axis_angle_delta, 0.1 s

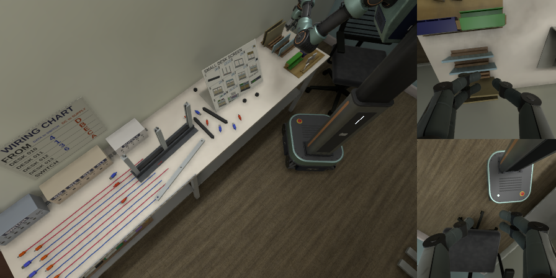R 130 -256 84, -5 4 -100, 2 100 4, 45, tips 0 -31 145, 12 30 146, -12 30 146. L 410 391 221, 6 13 -99, -59 80 7, 19, tips 0 19 145, 12 -18 146, -12 -17 146. Base. Camera -914 870 1271, 44 2 -90, 4 -100 0

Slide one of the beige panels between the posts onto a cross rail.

right position: 0.0 0.0 0.0; gripper: 4.5; thumb: 0.0 0.0 0.0; index: 0.0 0.0 0.0; middle: 0.0 0.0 0.0
left position: 1.5 0.5 -0.5; rotation: 0.04 0.10 -0.99 10.1; gripper: 2.2; thumb: 0.0 0.2 0.0; index: 0.0 -0.2 0.0; middle: 0.0 -0.1 0.0
base: 0.0 0.0 0.0
